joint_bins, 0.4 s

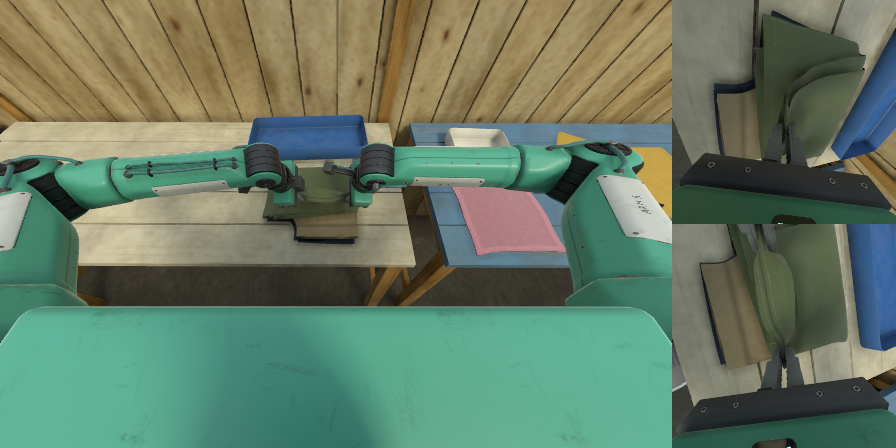R joints 78 33 -94 116 -125 72 -4, 547 -42 917, 36 20 -91, 93 0 37, 8. L joints 75 43 -91 119 56 -70 -11, 548 109 915, 36 -20 -91, 93 0 36, 7. Torso joints 661. Base. Head 0 58. Camera 125 0 1437, 53 0 -85, 0 -100 0

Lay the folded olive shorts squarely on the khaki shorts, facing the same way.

123 129 120 135 110 126 140 9 119 129 123 134 108 130 138 12 128 128 128 128 128 128
